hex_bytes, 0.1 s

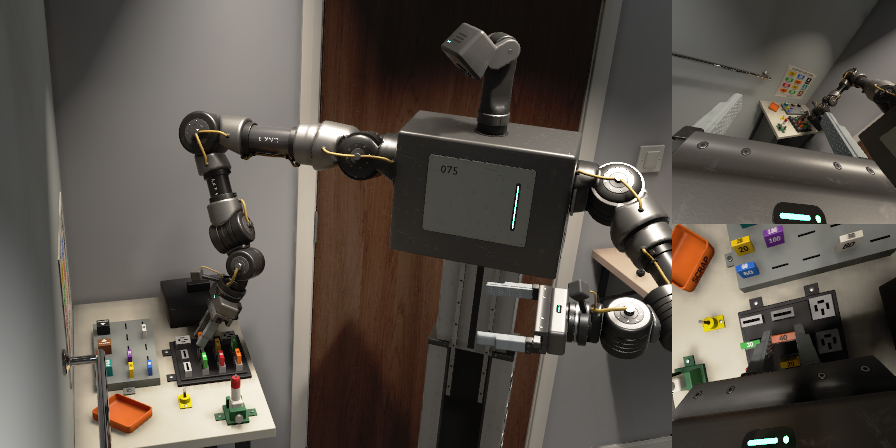R -266 1036 1668, -48 87 -14, -28 0 96, 30. L 276 656 1164, -96 7 27, 25 -23 94, 110. Base. Camera 1108, 2 40 92, 100 -5 0

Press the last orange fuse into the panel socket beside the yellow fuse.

800800800800800800FFF800800800800800800000800800800
